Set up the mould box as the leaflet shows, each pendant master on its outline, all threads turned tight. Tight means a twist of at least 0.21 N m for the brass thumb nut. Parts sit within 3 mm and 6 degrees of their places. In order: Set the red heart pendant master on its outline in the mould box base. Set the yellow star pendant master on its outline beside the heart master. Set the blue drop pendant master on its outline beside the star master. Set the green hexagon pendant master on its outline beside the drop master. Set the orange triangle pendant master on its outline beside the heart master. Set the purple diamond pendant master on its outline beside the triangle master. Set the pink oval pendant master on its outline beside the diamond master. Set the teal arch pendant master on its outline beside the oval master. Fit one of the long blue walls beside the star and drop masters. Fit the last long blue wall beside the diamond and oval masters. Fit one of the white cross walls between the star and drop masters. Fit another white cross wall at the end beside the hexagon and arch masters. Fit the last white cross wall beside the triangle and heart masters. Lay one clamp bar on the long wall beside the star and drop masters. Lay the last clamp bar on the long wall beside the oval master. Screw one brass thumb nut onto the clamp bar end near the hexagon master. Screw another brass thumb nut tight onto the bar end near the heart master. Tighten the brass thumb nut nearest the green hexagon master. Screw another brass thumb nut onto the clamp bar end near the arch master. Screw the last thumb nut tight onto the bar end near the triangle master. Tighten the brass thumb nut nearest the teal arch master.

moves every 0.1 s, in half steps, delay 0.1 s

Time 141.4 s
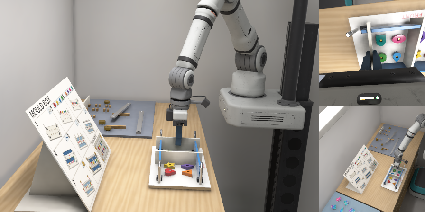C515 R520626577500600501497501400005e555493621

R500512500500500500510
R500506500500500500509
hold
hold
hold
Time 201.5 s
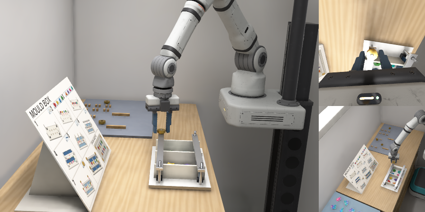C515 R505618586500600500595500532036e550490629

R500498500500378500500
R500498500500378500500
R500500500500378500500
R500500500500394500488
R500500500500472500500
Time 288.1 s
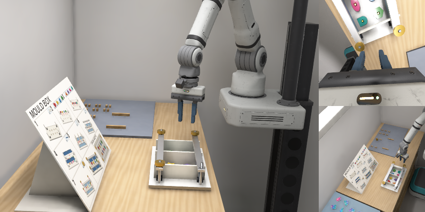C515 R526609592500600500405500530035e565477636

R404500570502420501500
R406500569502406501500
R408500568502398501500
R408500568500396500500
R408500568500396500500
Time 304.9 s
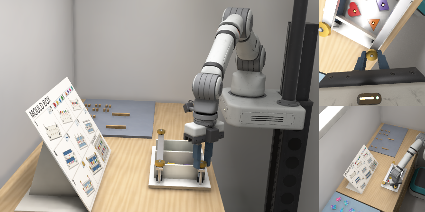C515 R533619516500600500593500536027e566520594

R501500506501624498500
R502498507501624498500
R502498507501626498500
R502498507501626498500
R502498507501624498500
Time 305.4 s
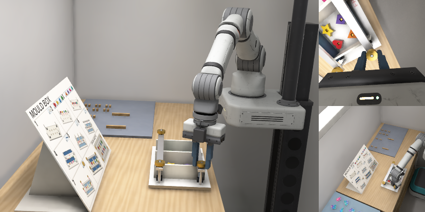C515 R533619516499600500584501446027e566520594

R504498505501624498500
R504498505501624498500
R504498505501626498500
R504498505500626497500
R504498505498626499500
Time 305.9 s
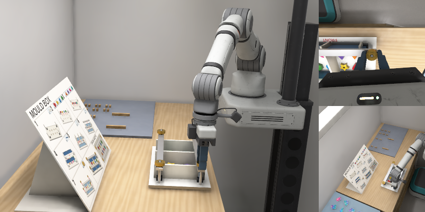C515 R533619516499600500485500401027e566520594

R504498505500624500500
R504498505501624498500
R502498504501624498500
R503498502501626498500
R503498502500626500500
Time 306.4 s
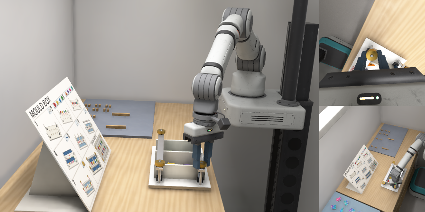C515 R533619516500600500407500464027e566520594

R502498504500618500500
R502498504500578500500
hold
R502498504501508498500
hold
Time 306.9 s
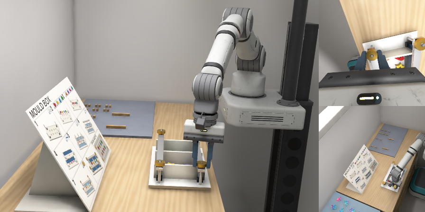C515 R533619516500600500402500518027e566520594

hold
hold
R502498504500456500510
R502498504500408500508
R502498501500382500500
R500500500500378500500
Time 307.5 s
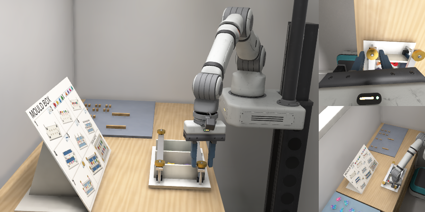C515 R534619517499600500402500479037e566519594

R500500500500378500500
R500498500500378500500
R500498500502378501500
R500500500502378501500
R500500500500378500500
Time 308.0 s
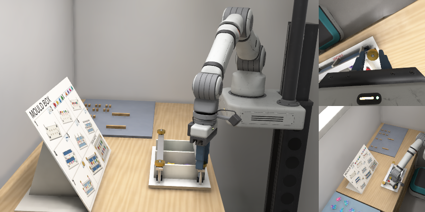C515 R534619516499600501479500402035e566519594

R500500500500378500500
R500500500500378500500
R500500500500378500500
R500500500500378500500
R499500502500378500500
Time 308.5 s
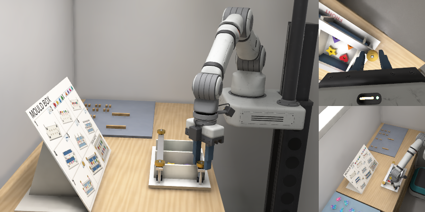C515 R534619516500600500567500426035e566519594

R500500500502378501500
R502498501502378501500
R502498501500378500500
R500498500500378500500
R500500500500378500500
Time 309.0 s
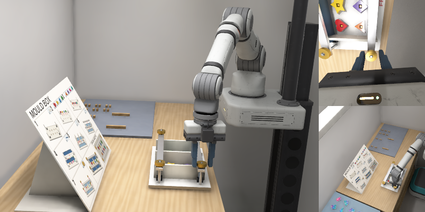C515 R534619517500600500598500521035e566519594

R500500500500378500500
R500500500500378500500
R500500500500378500500
R500500500500378500500
R500500500500394500489
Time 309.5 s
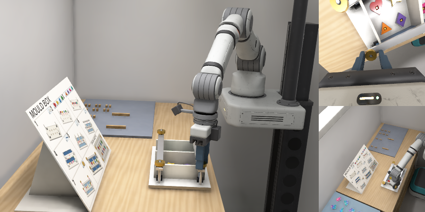C515 R534619516500600501531499595035e566520594

R500498500500472500500
R500500500500558500500
R499500504500610500500
R499500504500622500495
R498500506500624500500
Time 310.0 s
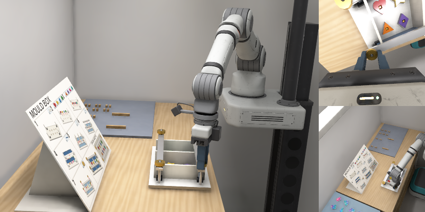C515 R534619516500600500545500589028e566520594

R500500507501626498500
R500500507501626498500
R500498507503624500500
R501498508503624500500
R501498508501624498500
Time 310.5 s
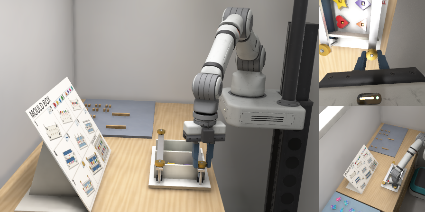C515 R533619516499600500600501495027e566520594

R502498507501624498500
R502498507501624498500
R502498507501624498500
R504498505501624498500
R504498505501624498500
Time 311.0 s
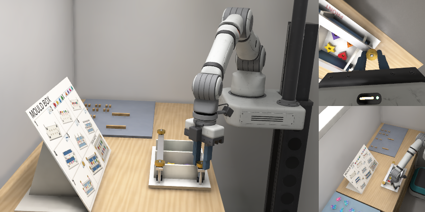C515 R533619516499600500546500411027e566520594

R504498505501626498500
R504498505500626497500
R505498504500624497500
R505498504501624498500
R505498504501624498500
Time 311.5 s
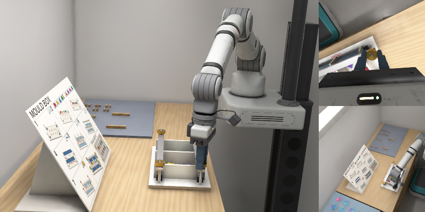C515 R533619516500600500455500411027e566520594

R505498504500624500500
R503498502500624500500
R503498502500624500500
R503498502500616500500
R503498502500578500500
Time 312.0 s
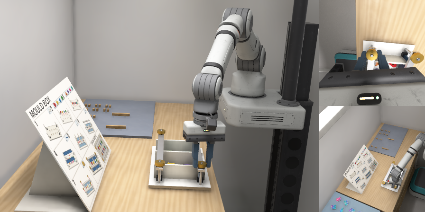C515 R533619516499600501400499495027e566520594

hold
R502498501500508500500
hold
hold
R502498501500454500510
R502498501500408500508
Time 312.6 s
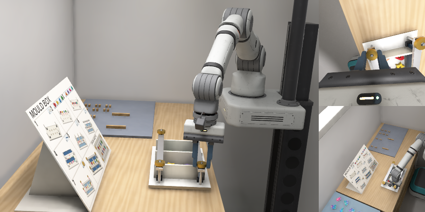C515 R533619516499600501401499517027e566520594

R502498501500380500500
R502498501500378500500
R500500500500378500500
R500500500500378500500
R500500500500378500500
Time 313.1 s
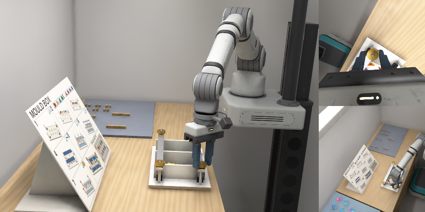C515 R534619516499600500426500433035e566519594

R500500500500378500500
R499498502500378500500
R499498502500378500500
R500500500502378501500
R500500500502378501500
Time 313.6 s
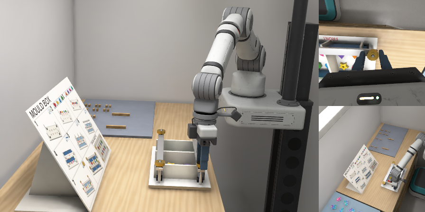C515 R534619517500600500531500405035e566519594

R501500498500378500500
R500498500500380500500
R500500500500378500500
R502500501500378500500
R502500501500378500500
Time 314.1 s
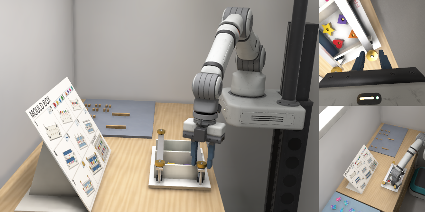C515 R534619516500600500595500469035e566519594

R499498502500378500500
R500500500500378500500
R500500500500378500500
R500500500500378500500
R500498500499378502500
